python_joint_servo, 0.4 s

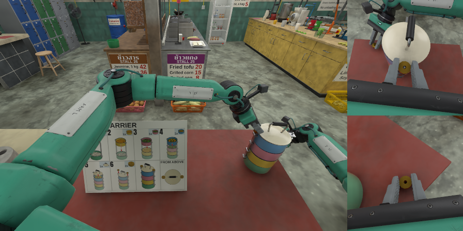R joints 63 27 -60 37 -73 66 -80, 812 -259 20, 22 67 -70, 95 -31 0, 24. L joints 93 14 -97 83 -75 41 -17, 650 -153 232, 13 -69 -71, -98 -19 0, 25. Torso joints 591. Base. Camera 138 27 643, 73 25 -63, 32 -95 0
right.servo_j([1.094, 0.470, -1.043, 0.638, -1.267, 1.155, -1.398])
right.gripper.move(0.024)
left.servo_j([1.626, 0.241, -1.695, 1.440, -1.302, 0.708, -0.294])
left.gripper.move(0.025)
torso.move(0.591)
base.move(0.000, 0.000, 0.000)

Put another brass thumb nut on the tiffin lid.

right.servo_j([1.107, 0.496, -1.048, 0.691, -1.272, 1.161, -1.354])
right.gripper.move(0.000)
left.servo_j([1.626, 0.241, -1.696, 1.440, -1.304, 0.706, -0.290])
left.gripper.move(0.000)
